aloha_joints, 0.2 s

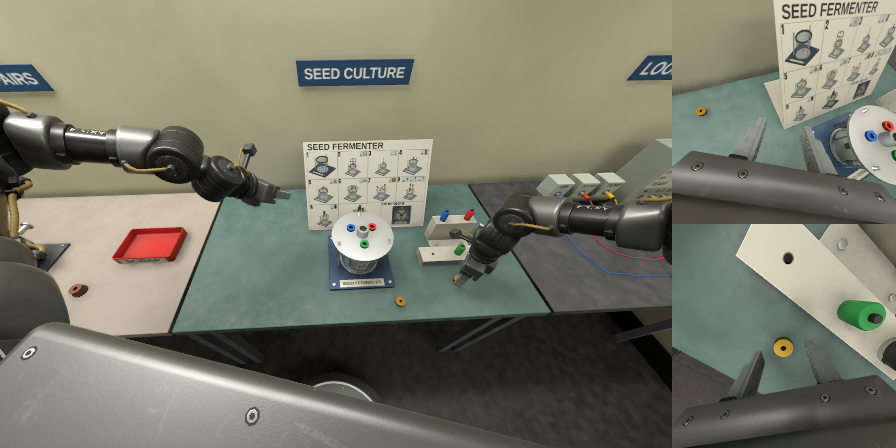R joints 89 34 -125 89 -55 0 -98, 532 -308 41, 0 0 -100, 90 -44 0, 57. L joints 108 55 -122 123 -35 -31 -54, 578 280 245, 67 -23 -71, -33 -94 0, 49. Torso joints 795. Base. Camera 126 15 686, 63 13 -76, 20 -98 0
[1.877, 0.960, -2.129, 2.150, -0.608, -0.546, -0.950, 0.44, 1.562, 0.588, -2.175, 1.557, -0.958, 0.003, -1.718, 0.52, 0.795, 0.000, 0.000, 0.000]

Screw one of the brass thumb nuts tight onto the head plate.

[1.876, 0.959, -2.129, 2.151, -0.608, -0.547, -0.948, 0.44, 1.540, 0.583, -2.178, 1.538, -0.943, -0.003, -1.728, 0.39, 0.795, 0.000, 0.000, 0.001]
